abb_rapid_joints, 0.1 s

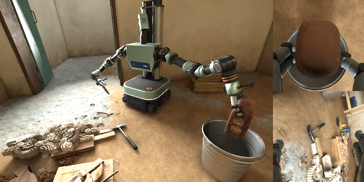R joints -20 61 111 125 -59 -66, 390 -236 258, 19 90 -40, 43 29 86, 126, tips 0 -75 146, 12 74 147, -12 74 147. L joints 45 66 59 26 -94 129, 449 818 422, 12 49 -86, 97 -23 0, 52, tips 0 33 145, 12 -35 146, -12 -36 146. Torso joints 26. Camera 1156 739 805, -71 -55 -44, -59 80 -5
T_ROB_R: MoveAbsJ [-20.4,61.5,110.5,125.3,-58.5,-66.3], vmax, fine, tool0;
T_ROB_R: g_MoveTo 126.1;
T_ROB_R: Set_thumb [0.0,-74.9,145.6];
T_ROB_R: Set_index [11.5,73.6,146.7];
T_ROB_R: Set_middle [-11.5,73.6,146.7];
T_ROB_L: MoveAbsJ [44.9,65.6,58.7,25.6,-93.8,129.1], vmax, fine, tool0;
T_ROB_L: g_MoveTo 51.7;
T_ROB_L: Set_thumb [0.0,33.1,145.0];
T_ROB_L: Set_index [11.5,-35.1,146.5];
T_ROB_L: Set_middle [-11.5,-36.3,146.2];
Set_torso [26.0];

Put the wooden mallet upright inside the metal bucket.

T_ROB_R: MoveAbsJ [-20.5,61.4,110.5,125.4,-58.5,-66.4], vmax, fine, tool0;
T_ROB_L: MoveAbsJ [40.8,66.1,59.1,27.6,-91.5,130.9], vmax, fine, tool0;
T_ROB_L: g_MoveTo 37.0;
T_ROB_L: Set_thumb [0.0,4.4,135.1];
T_ROB_L: Set_index [11.5,-12.2,141.2];
T_ROB_L: Set_middle [-11.5,-12.9,141.2];
